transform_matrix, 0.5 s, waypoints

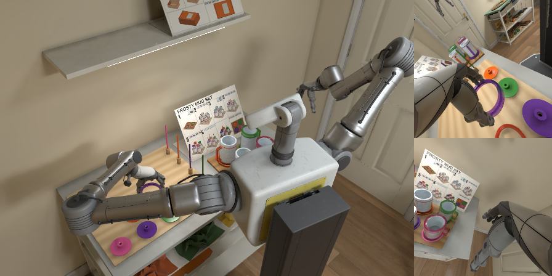R 489 -464 387, 0 0 -100, 100 0 0, 104, tips 9 -10 133, 25 112 135, 7 113 135, -11 113 131. L 483 322 152, -1 0 -100, -4 100 0, 84, tips 10 -1 134, 27 -101 136, 7 -101 135, -11 -46 60. Base. Camera -547 536 1320, 69 -33 -64, -42 -91 1
right matrix: 0.000 1.000 -0.002 0.489 1.000 0.000 0.000 -0.464 0.000 -0.002 -1.000 0.387; gripper: 0.104; thumb: 0.009 -0.010 0.133; index: 0.025 0.112 0.135; middle: 0.007 0.113 0.135; ring: -0.011 0.113 0.131
left matrix: -0.999 -0.040 -0.010 0.483 -0.040 0.999 -0.003 0.322 0.010 -0.002 -1.000 0.152; gripper: 0.084; thumb: 0.010 -0.001 0.134; index: 0.027 -0.101 0.136; middle: 0.007 -0.101 0.135; ring: -0.011 -0.046 0.060
base: 0.000 0.000 0.000

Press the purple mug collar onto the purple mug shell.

right matrix: 0.000 1.000 -0.002 0.489 1.000 0.000 0.002 -0.464 0.002 -0.002 -1.000 0.387
left matrix: -1.000 0.014 -0.007 0.497 0.014 1.000 -0.009 0.141 0.007 -0.009 -1.000 0.225; gripper: 0.070; thumb: 0.011 -0.035 0.132; index: 0.025 -0.084 0.137; middle: 0.007 -0.084 0.134
